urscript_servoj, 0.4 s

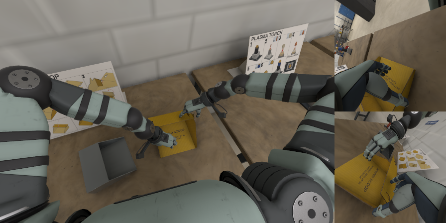R joints 115 62 43 114 25 -21 -115, 416 -195 100, 2 9 -100, 17 98 10, 51, tips 13 -4 104, 13 83 105, 5 36 63, -8 34 55. L joints 110 5 53 121 26 7 -94, 318 -42 60, 22 16 -96, 30 93 23, 80, tips 12 7 104, 18 -85 105, 3 -86 105, -11 -86 102. Torso joints 805. Base. Head -13 58. Camera 122 -18 664, 52 -12 -85, -23 -97 0
servoj([2.0082, 1.0871, 0.7517, 1.9973, 0.4398, -0.3749, -2.0058]) # right
rq_move(93) # right
set_thumb([0.013, -0.004, 0.104]) # right
set_index([0.013, 0.083, 0.105]) # right
set_middle([0.005, 0.036, 0.063]) # right
set_ring([-0.008, 0.034, 0.055]) # right
servoj([1.9189, 0.0848, 0.9256, 2.1060, 0.4566, 0.1222, -1.6373]) # left
rq_move(3) # left
set_thumb([0.012, 0.007, 0.104]) # left
set_index([0.018, -0.085, 0.105]) # left
set_middle([0.003, -0.086, 0.105]) # left
set_ring([-0.011, -0.086, 0.102]) # left
set_torso([0.805])
set_base([0.000, 0.000, 0.0000])
set_head([-0.2303, 1.0101])

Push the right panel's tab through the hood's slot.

servoj([1.9979, 1.0828, 0.7497, 1.9923, 0.4333, -0.3714, -2.0109]) # right
rq_move(94) # right
set_index([0.013, 0.081, 0.105]) # right
servoj([1.8114, 0.1197, 0.9792, 2.0942, 0.3827, 0.2507, -1.5043]) # left
rq_move(4) # left
set_thumb([0.012, 0.008, 0.104]) # left
set_torso([0.808])
set_base([0.000, 0.000, -0.0001])
